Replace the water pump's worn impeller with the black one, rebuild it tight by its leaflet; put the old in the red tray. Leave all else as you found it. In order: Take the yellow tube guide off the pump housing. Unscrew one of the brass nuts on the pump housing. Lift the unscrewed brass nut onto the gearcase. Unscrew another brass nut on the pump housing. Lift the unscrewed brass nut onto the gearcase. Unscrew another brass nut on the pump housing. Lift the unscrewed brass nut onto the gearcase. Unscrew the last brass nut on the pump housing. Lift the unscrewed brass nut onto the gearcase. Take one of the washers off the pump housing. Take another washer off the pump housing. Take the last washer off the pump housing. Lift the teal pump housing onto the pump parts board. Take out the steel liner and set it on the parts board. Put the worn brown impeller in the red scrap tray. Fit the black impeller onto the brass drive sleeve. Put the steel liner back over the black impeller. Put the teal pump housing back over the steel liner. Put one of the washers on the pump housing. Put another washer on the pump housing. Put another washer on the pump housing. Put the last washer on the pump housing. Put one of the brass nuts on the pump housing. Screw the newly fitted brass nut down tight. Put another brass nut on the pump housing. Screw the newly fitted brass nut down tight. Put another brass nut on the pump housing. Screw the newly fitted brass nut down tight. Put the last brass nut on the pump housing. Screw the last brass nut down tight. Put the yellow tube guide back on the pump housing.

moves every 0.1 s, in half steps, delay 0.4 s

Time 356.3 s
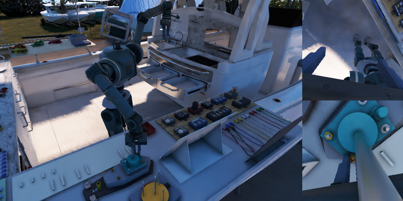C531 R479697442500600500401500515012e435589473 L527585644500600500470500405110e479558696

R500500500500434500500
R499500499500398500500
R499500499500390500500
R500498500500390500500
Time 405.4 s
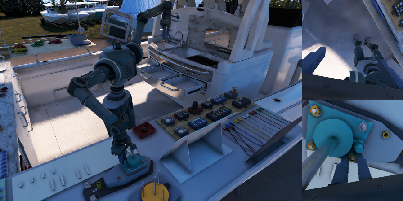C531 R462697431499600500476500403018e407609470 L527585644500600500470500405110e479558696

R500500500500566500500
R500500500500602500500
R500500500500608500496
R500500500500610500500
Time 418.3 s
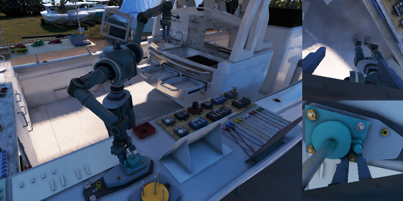C531 R463698431499600500466500406018e407610469 L527585644500600500470500405110e479558696

R500502500500482500500
R499500499500566500500
R501500499500604500500
R501500499500610500496
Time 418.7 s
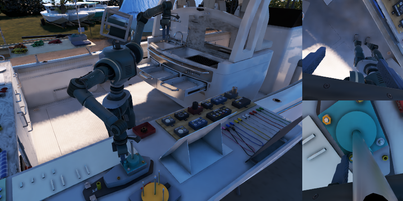C531 R463698431499600500544501410013e407611470 L527585644500600500470500405110e479558696

R501500499500610500500
R500500500500594500510
R500500500500516500506
R500500500500434500500
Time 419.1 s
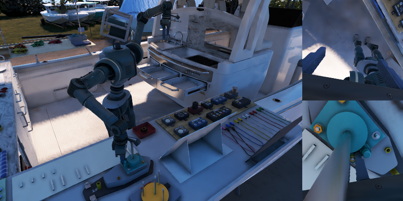C531 R463698431499600500481500402012e407610469 L527585644500600500470500405110e479558696

R500500500500398500500
R500500500500392500500
R500502500500390500500
R500502500500406500491
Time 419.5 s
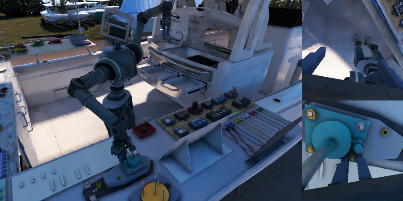C531 R463698431499600500467500406018e407610469 L527585644500600500470500405110e479558696

R500500500500484500500
R499500499500566500500
R501500499500602500500
R501500499500608500496
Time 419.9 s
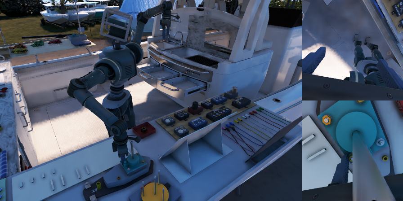C531 R463698431499600500543501410013e407611469 L527585644500600500470500405110e479558696

R500500500500610500500
R500500500500594500510
R500500500500516500506
R500500500500434500500
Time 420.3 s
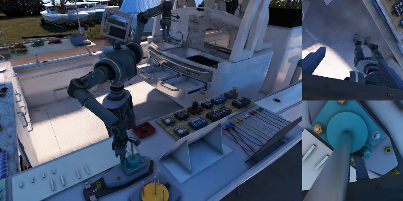C531 R463698431499600500481500402012e407611469 L527585644500600500470500405110e479558696

R500500500500398500500
R500500500500392500500
R500500500500390500500
R503502500500404500491
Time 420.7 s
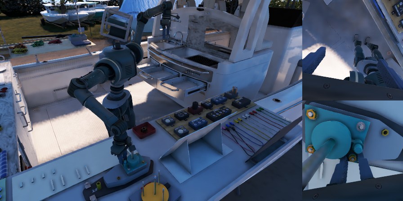C531 R463698431499600500467500406018e407610469 L527585644500600500470500405110e479558696

R500502500500484500500
R499500499500566500500
R501500499500602500500
R501500499500610500496
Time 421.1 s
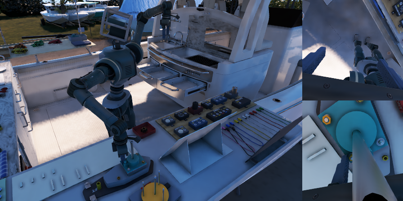C531 R463698431499600500544501410013e407611469 L527585644500600500470500405110e479558696

R500500500500610500500
R500500500500594500510
R500500500500516500506
R500500500500434500500
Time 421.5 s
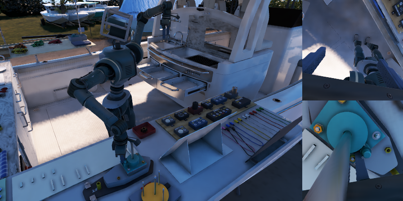C531 R463698431499600501481500402012e407611469 L527585644500600500470500405110e479558696

R500500500500398500500
R500500500500390500500
R500502500500390500500
R503502500500406500491
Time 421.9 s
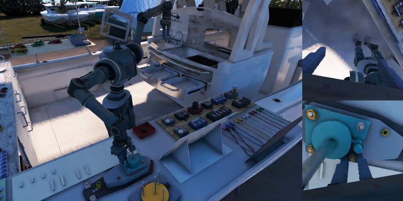C531 R463698431499600500467500406018e407610469 L527585644500600500470500405110e479558696

R500502500500484500500
R499500499500566500500
R499500499500602500500
R499500499500610500496
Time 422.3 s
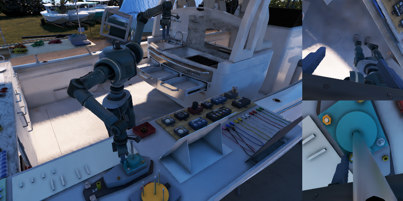C531 R463698431499600500543501410013e407611469 L527585644500600500470500405110e479558696

R500500500499610501500
R500500500499602501500
R500500500500564500500e506490500
hold
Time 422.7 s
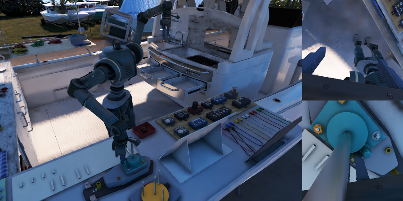C531 R463698431500600501481500402012e407610469 L527585644500600500470500405110e479558696

R500500500500504500500
hold
R500500500500494500510
R500500500500460500506
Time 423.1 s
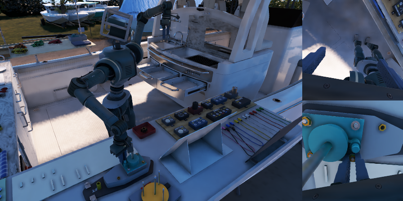C531 R462698431499600500437500422012e408609469 L527585644500600500470500405110e479558696

R500500500500424500500
R500500500500408500500
R500500500500404500500
R500500500500404500500
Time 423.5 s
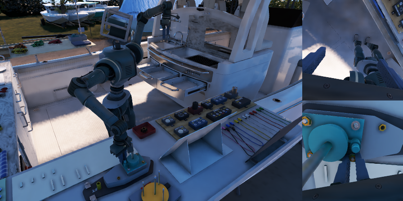C531 R463698431499600500448500415018e408609469 L527585644500600500470500405110e479558696

R501500499500410500500
R506498500500444500500
R503500500500482500500
R500500500
